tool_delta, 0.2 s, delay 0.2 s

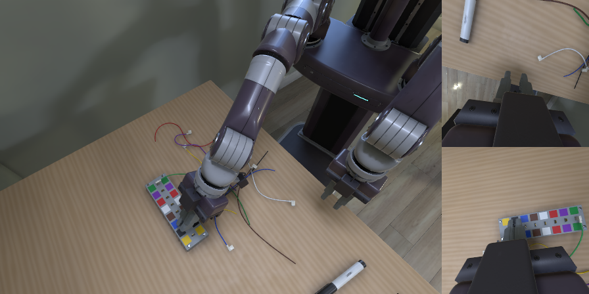R -88 573 171, -45 82 -34, -60 0 80, 4. L 246 553 220, -10 99 -8, -70 -1 71, 22. Camera 1423, -1 84 55, 100 1 0

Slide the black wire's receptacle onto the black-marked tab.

R498500506499500499496 L500500500
